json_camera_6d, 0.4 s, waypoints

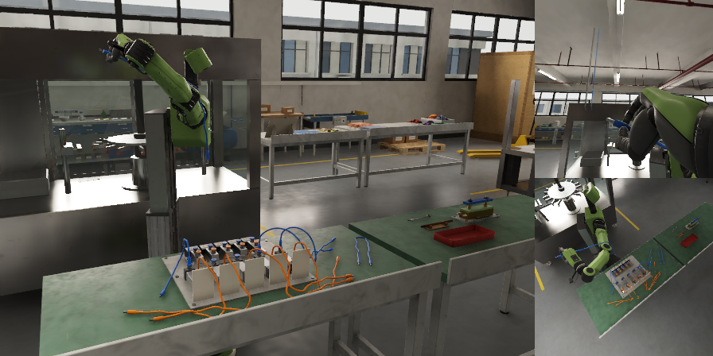R -541 -420 1464, -75 30 58, 3 -88 48, 0, tips 19 35 106, 19 56 107, 7 45 62, -11 44 55. Base. Camera 1629, 1 -97 -24
{"arm": {"position": [-0.541, -0.420, 1.464], "rotation": [-0.657, -0.380, -0.652, 0.027, -0.875, 0.483], "gripper": 0.000, "thumb": [0.019, 0.035, 0.106], "index": [0.019, 0.056, 0.107], "middle": [0.007, 0.045, 0.062], "ring": [-0.011, 0.044, 0.055]}, "base": [0.000, 0.000, 0.000]}

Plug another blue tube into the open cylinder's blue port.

{"arm": {"position": [-0.541, -0.421, 1.464], "rotation": [-0.657, -0.380, -0.651, 0.027, -0.875, 0.484], "gripper": 0.000, "thumb": [0.020, 0.047, 0.101], "index": [0.022, 0.043, 0.097], "middle": [0.007, 0.045, 0.062], "ring": [-0.011, 0.044, 0.055]}, "base": [0.100, 0.002, 0.030]}
